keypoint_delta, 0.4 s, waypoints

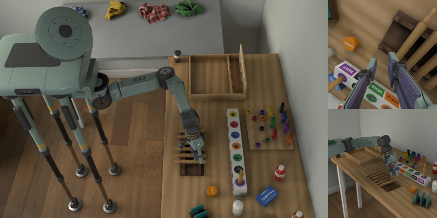R 60 1580 985, 19 95 -26, -40 31 86, 23. Base. Camera 1680, -5 77 63, 100 7 0

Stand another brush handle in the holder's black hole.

R426508498531502536557487547 B500500500
